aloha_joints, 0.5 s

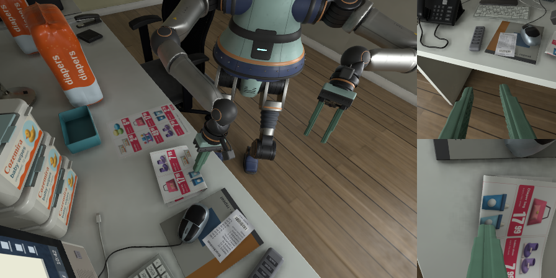R joints 80 16 -95 67 -114 84 21, 565 -149 31, 19 -26 -95, 52 -79 32, 0. L joints 65 62 -68 131 -138 61 52, 494 166 188, 73 -29 -61, -37 -93 -1, 35. Torso joints 279. Camera 944 -69 645, -63 -8 -77, -18 98 4
[1.136, 1.079, -1.194, 2.282, -2.416, 1.068, 0.908, 0.44, 1.397, 0.286, -1.664, 1.170, -1.986, 1.474, 0.366, 0.00, 0.279]

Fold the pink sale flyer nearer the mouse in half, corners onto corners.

[1.136, 1.078, -1.194, 2.281, -2.417, 1.069, 0.908, 0.44, 1.391, 0.540, -1.685, 1.576, -2.019, 1.516, 0.519, 0.00, 0.279]
